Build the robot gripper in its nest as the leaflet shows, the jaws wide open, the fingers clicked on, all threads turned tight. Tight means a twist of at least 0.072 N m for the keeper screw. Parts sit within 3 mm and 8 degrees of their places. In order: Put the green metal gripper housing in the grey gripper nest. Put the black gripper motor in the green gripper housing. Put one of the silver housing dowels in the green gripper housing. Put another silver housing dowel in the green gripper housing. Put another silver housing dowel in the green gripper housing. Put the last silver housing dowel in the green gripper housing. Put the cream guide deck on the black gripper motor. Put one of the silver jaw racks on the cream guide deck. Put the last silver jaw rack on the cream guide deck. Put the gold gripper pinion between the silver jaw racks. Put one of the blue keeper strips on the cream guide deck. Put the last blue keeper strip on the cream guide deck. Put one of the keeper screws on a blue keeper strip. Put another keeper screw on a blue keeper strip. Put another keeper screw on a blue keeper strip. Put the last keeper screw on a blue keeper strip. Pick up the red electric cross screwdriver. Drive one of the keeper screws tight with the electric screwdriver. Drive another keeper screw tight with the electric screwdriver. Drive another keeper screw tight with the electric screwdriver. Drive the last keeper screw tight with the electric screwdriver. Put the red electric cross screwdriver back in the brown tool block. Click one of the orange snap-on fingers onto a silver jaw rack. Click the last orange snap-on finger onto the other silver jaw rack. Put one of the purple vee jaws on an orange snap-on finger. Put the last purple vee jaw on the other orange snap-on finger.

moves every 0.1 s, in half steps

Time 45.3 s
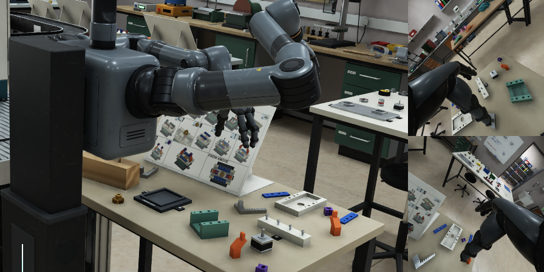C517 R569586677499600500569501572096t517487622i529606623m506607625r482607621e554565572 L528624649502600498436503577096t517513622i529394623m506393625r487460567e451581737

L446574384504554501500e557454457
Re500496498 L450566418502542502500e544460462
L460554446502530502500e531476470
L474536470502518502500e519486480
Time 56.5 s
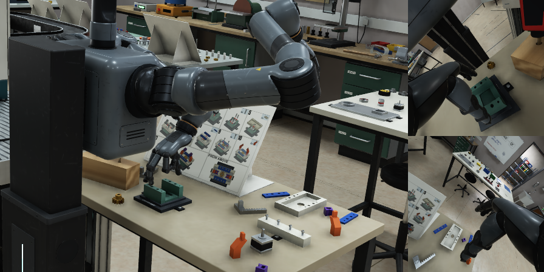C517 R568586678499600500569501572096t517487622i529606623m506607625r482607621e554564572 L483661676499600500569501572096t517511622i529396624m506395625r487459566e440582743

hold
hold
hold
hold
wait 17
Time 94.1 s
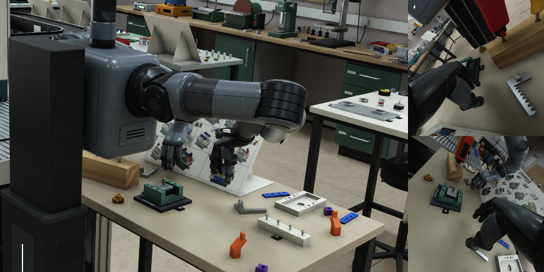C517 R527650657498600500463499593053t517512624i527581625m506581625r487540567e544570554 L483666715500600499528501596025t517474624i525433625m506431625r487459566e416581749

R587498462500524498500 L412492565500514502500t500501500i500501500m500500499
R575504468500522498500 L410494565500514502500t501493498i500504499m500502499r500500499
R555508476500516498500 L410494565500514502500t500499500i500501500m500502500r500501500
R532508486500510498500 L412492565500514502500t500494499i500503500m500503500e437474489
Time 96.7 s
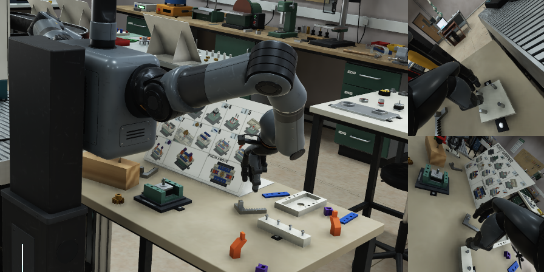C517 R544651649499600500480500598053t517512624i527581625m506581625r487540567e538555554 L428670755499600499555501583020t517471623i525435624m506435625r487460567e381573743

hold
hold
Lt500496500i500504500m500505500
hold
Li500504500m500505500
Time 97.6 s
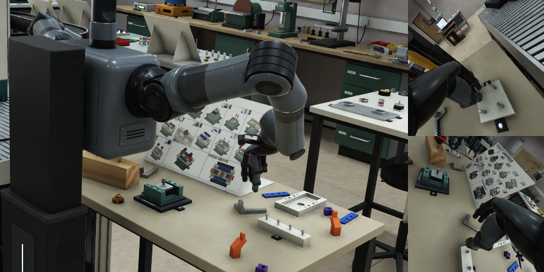C517 R544651649499600500480500598053t517512624i527581625m506581625r487540567e538555554 L428670755499600499555501583005t517465623i524442625m506445625r487460567e381573743

Lt500497500i500505500
Lt500497500i500505500m500503500
Lt500496500i500504500
Lt500498499i500501499m500501499r500500499
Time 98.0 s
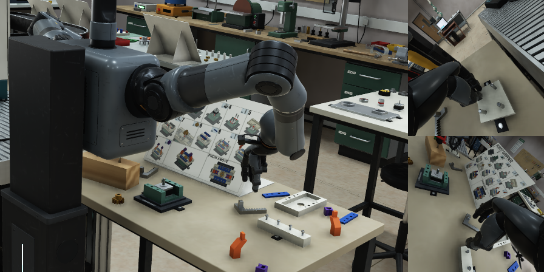C517 R544651649499600500480500598053t517512624i527581625m506581625r487540567e538555554 L428670755499600499555501583000t517463624i524446625m506448625r487460567e381573743

Lt500495498i500502498m500502498r500500497
L500498500
L500494500t500494498i500504499m500504499r500500497
L502490500t501495499r500500497
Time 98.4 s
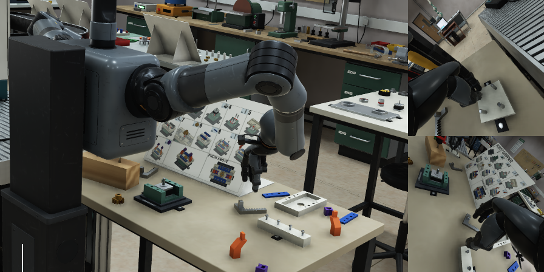C517 R544651649499600500480500598053t517512624i527581625m506581625r487540567e538555554 L428669755499600499555501583000t517462623i524446624m506449624r487460563e381573743

L500488500r500500497
L500486500m500502499r500500497
L500486500r500500497
L500486500
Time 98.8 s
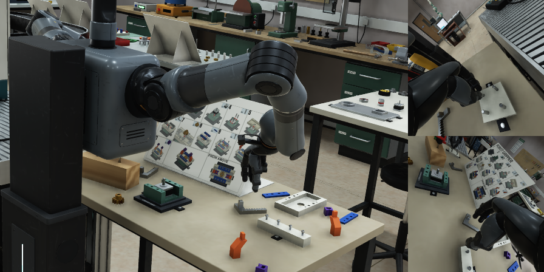C517 R544651649499600500480500598053t517512624i527581625m506581625r487540567e538555554 L428667755499600499555501583000t517462623i524446625m506450624r487460560e380571742

L500486500
L500488500r500499499
hold
hold
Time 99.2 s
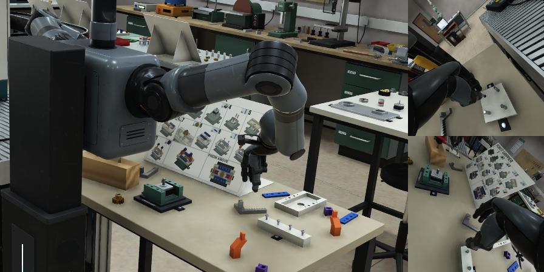C517 R544651649499600500480500598053t517512624i527581625m506581625r487540567e538555554 L428665755499600499555501583000t517462623i524446625m506450624r487459558e379571742

hold
L511494496498502500500
L525488491498506500500
L548484483500514500500
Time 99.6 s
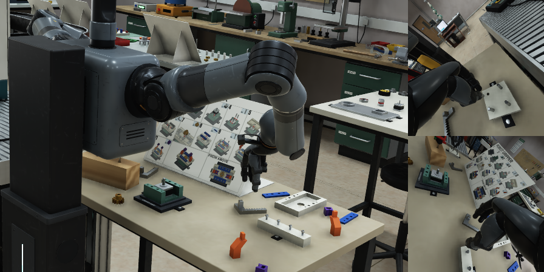C517 R544651649499600500480500598053t517512624i527581625m506581625r487540567e538555554 L431664754499600499557502582000t517462623i524446625m506450624r487459558e381571742

L568482473500522500500
L587480464500526500500e559506522
L591480455500530500500e569508522
L592480447500532500500e575508519
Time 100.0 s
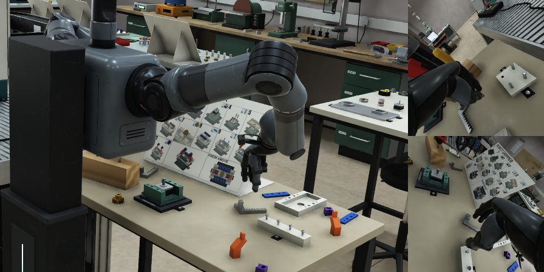C517 R544651649499600500480500598053t517512624i527581625m506581625r487540567e538555554 L450659745499600499574502568000t517462623i524446625m506450624r487459558e393573747

L589480441500534500500e578506514
L584482434500534500500
L578482427500534500500
L573482422500534498500
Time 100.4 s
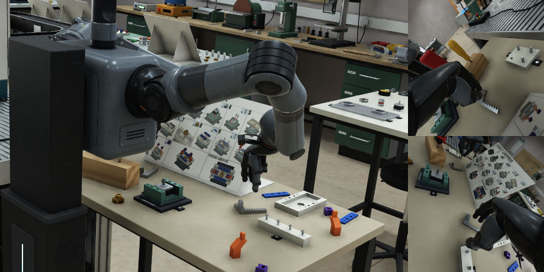C517 R544651649499600500480500598053t517512624i527581625m506581625r487540567e538555554 L468655731499600499589502546000t517462623i524446625m506450624r487459558e410575749

L566482417500534498500e584506495
L559484412500534500500e585500489
L552484407500534500500
L543486403500534500500
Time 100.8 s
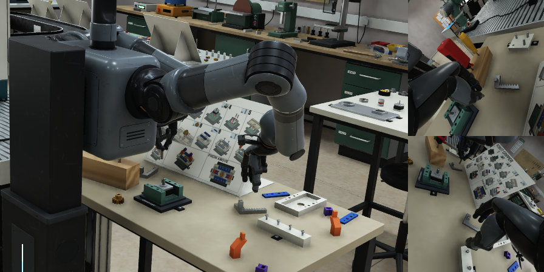C517 R544651649499600500480500598053t517512624i527581625m506581625r487540567e538555555 L480652712498600500597502522000t517462623i524446625m506450624r487459558e429576747

L539486399498532498500
L530488399498532498500e581498467
L524492400500530498500e582474459
L517508418500524500500e572480458
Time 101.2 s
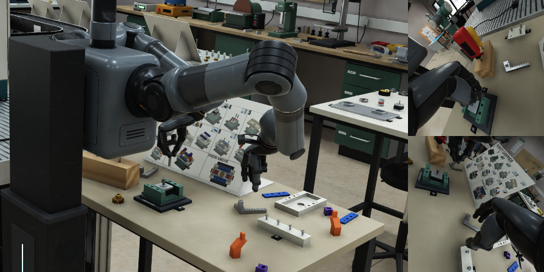C517 R544651649499600500480500598053t517512624i527581625m506581625r487540567e538555554 L487650690499600500600501499000t517462623i524446625m506450624r487459558e447574740

L510524441500516500500
L503530471
L499530494498502498500
L498526502
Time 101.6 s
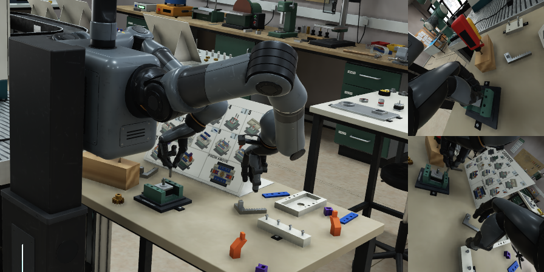C517 R544651649499600500480500598053t517512624i527581625m506581625r487540567e538555554 L488656685499600499600501494000t517462623i524446625m506450624r487459558e454577735

L498520502
L500510500
hold
hold
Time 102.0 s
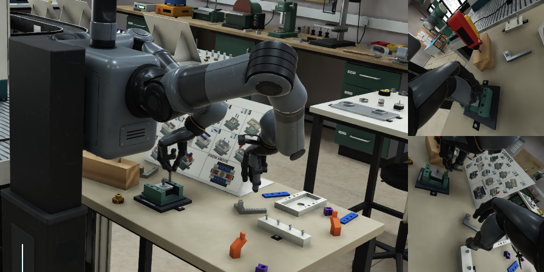C517 R544651649499600500480500598053t517512624i527581625m506581625r487540567e538555554 L487658685499600499600501494000t517462623i524446625m506450624r487459558e454578735

hold
L500502500
hold
L502504500
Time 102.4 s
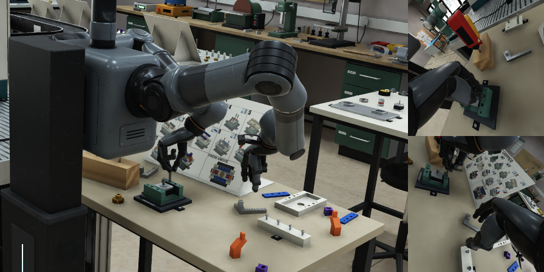C517 R544651649499600500480500598053t517512624i527581625m506581625r487540567e538555554 L488658685499600499600501494000t517462623i524446625m506450624r487459558e454579735

L500504500
L500506500
hold
L500504500
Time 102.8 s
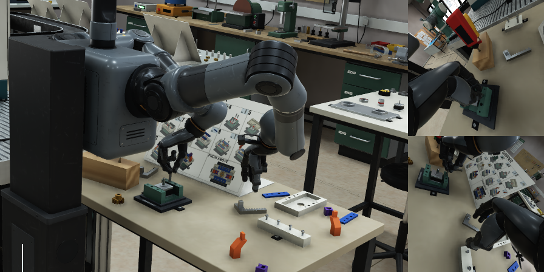C517 R544651649499600500480500598053t517512624i527581625m506581625r487540567e538555554 L488659685499600499600501494000t517462623i524446625m506450624r487459558e454579735

hold
hold
hold
L498504500
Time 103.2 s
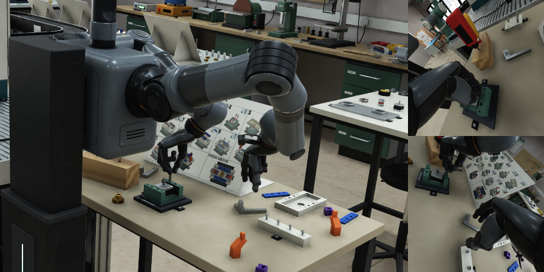C517 R544651649499600500480500598053t517512624i527581625m506581625r487540567e538555554 L488660685499600499600501494000t517462623i524446625m506450624r487459558e454579735

L500510500
L500508498
hold
hold
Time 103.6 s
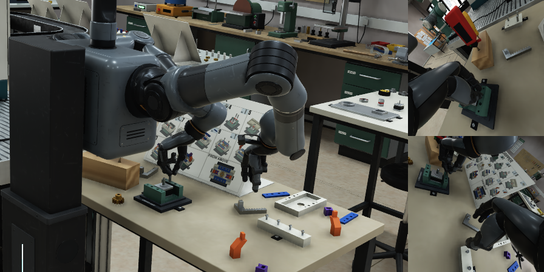C517 R544651649499600500480500598053t517512624i527581625m506581625r487540567e538555554 L488661685499600499600501494000t517462623i524446625m506450624r487459558e454580735

hold
Lt500497499i500502499m500501500r500499500
Lt500501500i500501500m500501500r500501500
Li500499500m500499500r500501500
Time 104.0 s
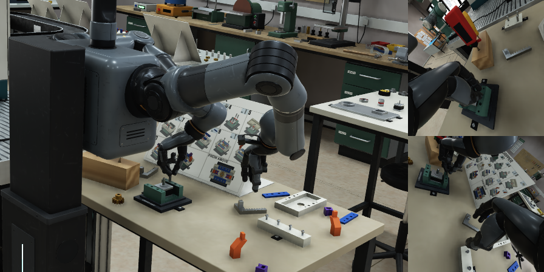C517 R544651649499600500480500598053t517512624i527581625m506581625r487540567e538555554 L488661685499600499600501494000t517463623i524446625m506450624r487459558e454580735

Lt500502500i500498500m500498500r500501500
Lt500502500i500497500m500497500
Lt500503500i500497500m500496500r500499500
Lt500508500i501491500m500487500r500500503
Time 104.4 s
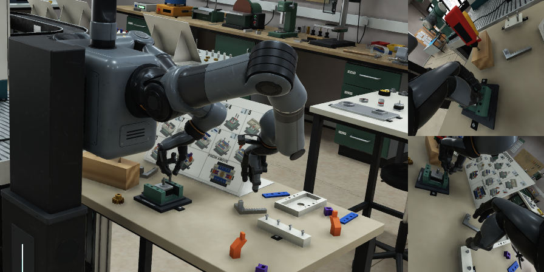C517 R544651649499600500480500598053t517512624i527581625m506581625r487540567e538555554 L488661685499600499600501494005t517466623i524443625m506447624r487459558e454580735

Lt500506500r500500505
Lt500503501i501494500r500501506
Lt500501500m500497501r500500505
L500496500
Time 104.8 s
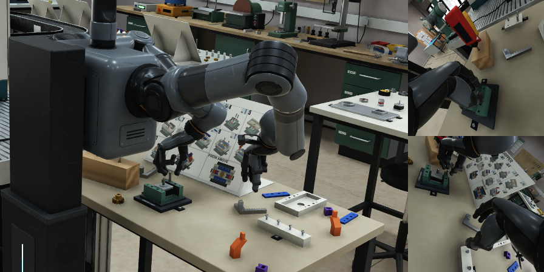C517 R544651649499600500480500598053t517512624i527581625m506581625r487540567e538555554 L488661685499600499600501494018t517470624i525436625m506436624r487460565e454580735

L500490500r500500502
L500478500
L500466500r500500501
L500470500
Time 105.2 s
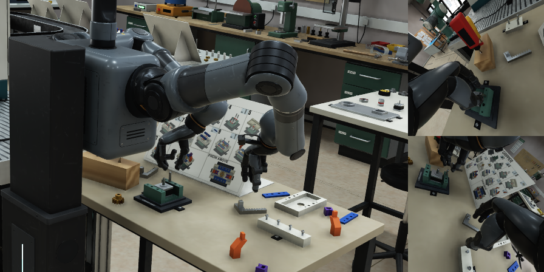C517 R544651649499600500480500598053t517512624i527581625m506581625r487540567e538555554 L488656685499600499600501494019t517471623i525436625m506436625r487460566e454578735

L500486500500500502500
L500496500
hold
hold
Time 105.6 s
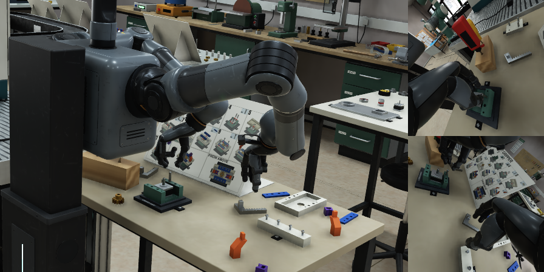C517 R544651649499600500480500598053t517512624i527581625m506581625r487540567e538555554 L488655685499600499600501494019t517471623i525436625m506436625r487460567e454577735

L498498511500496500500i500499500m500499500
L498494525500492500500
L496496547500482500500e469486520
L494498570500474500500
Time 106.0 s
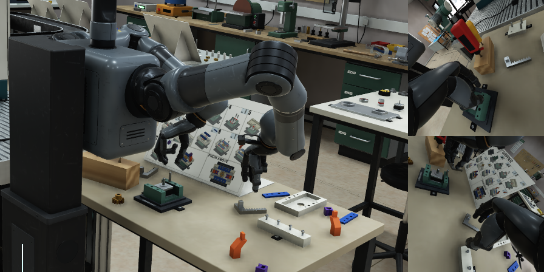C517 R544651649499600500480500598053t517512624i527581625m506581625r487540567e538555554 L487654692499600499600501504019t517471623i525435625m506435625r487460567e450576738

L490502589500466500500
L481504599500462500500
L476506602500460500500
L469508599500458500500e425494526
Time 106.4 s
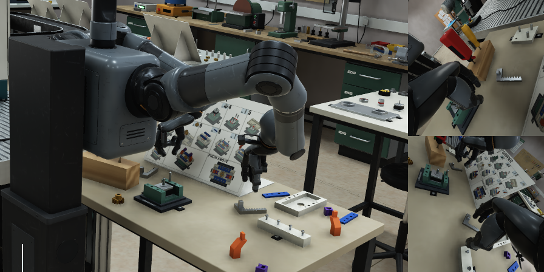C517 R544651649499600500480500598053t517512624i527581625m506581625r487540567e538555554 L483655713499600498595501532019t517471623i525435625m506435625r487460567e435575745

L463508596502458500500e428488519
L458508593502458500500e428490515
L451508590500456500500e423496512
L445510587500456500500e424494508
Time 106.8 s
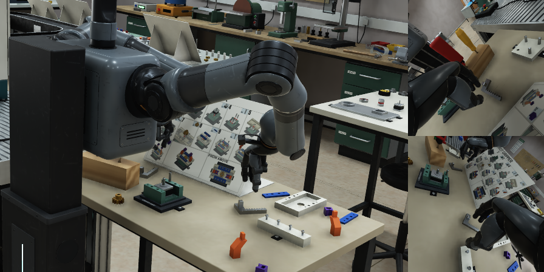C517 R544651649499600500480500598053t517512624i527581625m506581625r487540567e538555554 L473657733500600498579501561019t517471623i525435625m506435625r487460567e419573749

L438512582500456500500e425496503
L432510575500458500500e427494499
L425510571500458502500e428494495
L423510567502458502500e433490492
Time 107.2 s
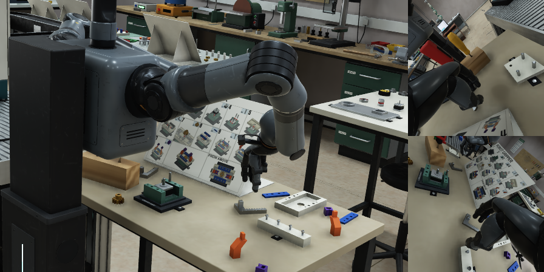C517 R544651649499600500480500598053t517512624i527581625m506581625r487540567e538555554 L458659749500600499556501583019t517471623i525435625m506435625r487460567e403572748

L418512562502458500500
L417514556500462500500
L421514547500466500500
L432514537500470500500
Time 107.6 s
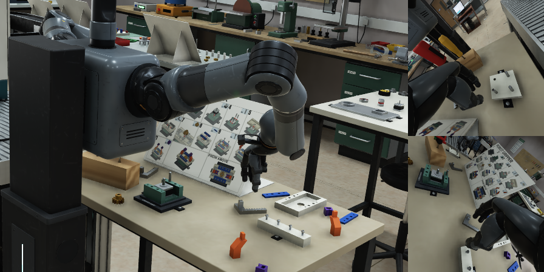C517 R544651649499600500480500598053t517512624i527581625m506581625r487540567e538555554 L441662760500600499531501595019t517471623i525435625m506435625r487460567e389571746

L450512525500480502500
L470510514500488502500
L489506504
hold
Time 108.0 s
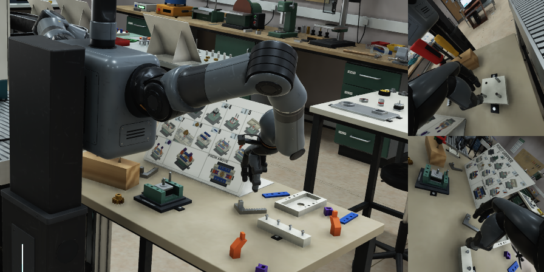C517 R544651649499600500480500598053t517512624i527581625m506581625r487540567e538555554 L435664763499600499523501597019t517471623i525435625m506435625r487460567e385571744

L500500500
hold
hold
L500506500
L502512500
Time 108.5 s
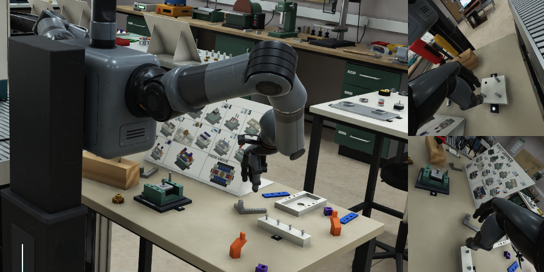C517 R544651649499600500480500598053t517512624i527581625m506581625r487540567e538555554 L435665763499600499523501597019t517471623i525435625m506435625r487460567e385571744

L502520500
L500522500
L498520500
L500516500
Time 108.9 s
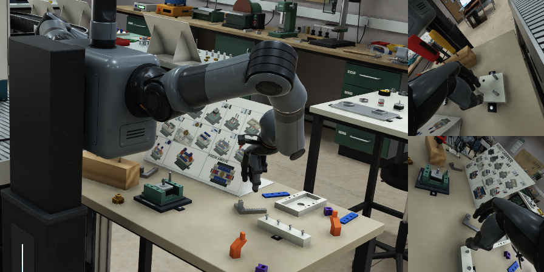C517 R544651649499600500480500598053t517512624i527581625m506581625r487540567e538555554 L435669763499600499523501597019t517471623i525435625m506435625r487460567e386573745

L500510500
L500506500
hold
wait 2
Lt500496501i499505500m500506500
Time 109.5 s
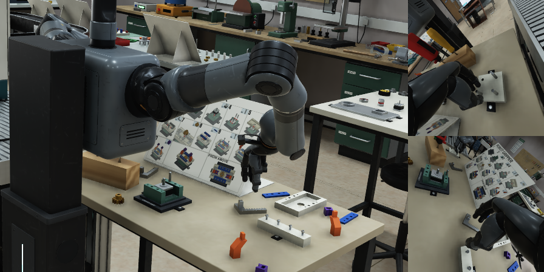C517 R544651649499600500480500598053t517512624i527581625m506581625r487540567e538555554 L435670763499600499523501597019t517471623i525435625m506435625r487460567e387574745

hold
Lt500496500i499506500m500506500
Lt500494500i499506500m500506500
Lt500494500i499506500m500506500
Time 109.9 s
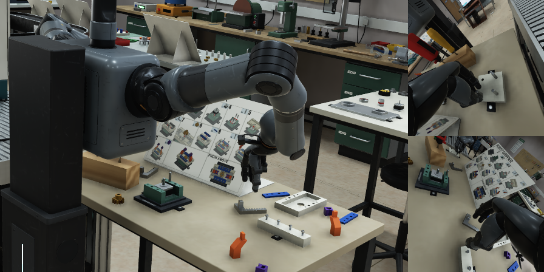C517 R544651649499600500480500598053t517512624i527581625m506581625r487540567e538555554 L435670763499600499523501597008t517466624i525441625m506442625r487460567e387574745

Lt500495500i499506500m500506500
Lt500494499i499506499m500505499
Lt500497499i500502499m500502499
Lt501493497i500503498m500502498r500500498
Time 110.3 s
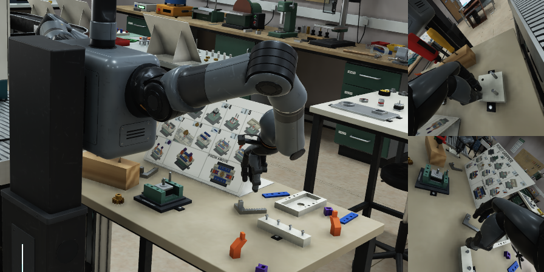C517 R544651649499600500480500598053t517512624i527581625m506581625r487540567e538555554 L435670763499600499523501597000t517462624i524446625m506447625r487460567e387574745

Lt501493497r500500497
L500498500t501492498i500504499m500503499
L500494500m500503499r500500497
L500490500r500500497
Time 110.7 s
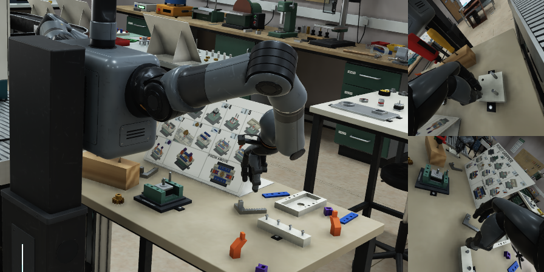C517 R544651649499600500480500598053t517512624i527581625m506581625r487540567e538555554 L435670763499600499523501597000t517460623i524445625m506447625r487460564e387574745

L500486500
L500486500r500500497
L500486500
L500486500
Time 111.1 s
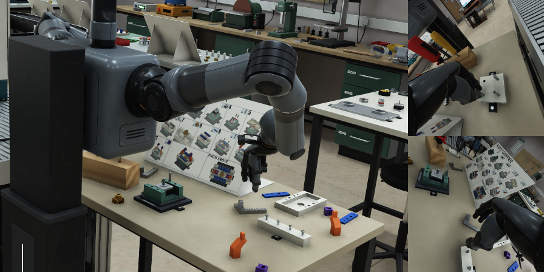C517 R544651649499600500480500598053t517512624i527581625m506581625r487540567e538555554 L436667763499600499523501597000t517460624i524446625m506447625r487460560e385573745

L500486500r500499498
L500490500e500490498
L500494500e502492500
hold
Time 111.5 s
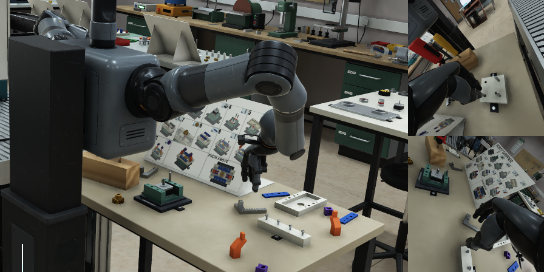C517 R544651649499600500480500598053t517512624i527581625m506581625r487540567e538555554 L436665763499600499523501597000t517460624i524446625m506447625r487459558e385571744

hold
hold
L507496493500502500500
L519490484500506500500
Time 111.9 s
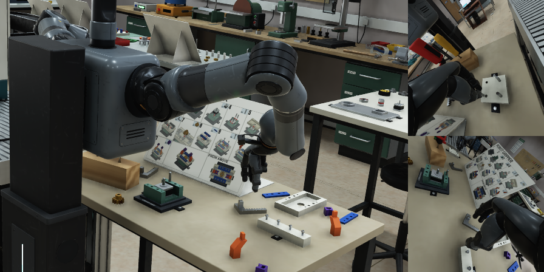C517 R544651649499600500480500598053t517512624i527581625m506581625r487540567e538555554 L436665762499600499524501597000t517460624i524446625m506447625r487459558e385571744

L541484468500514500500
L558482453500520500500
L572480440500524500500
L577480429500526500500e549500513
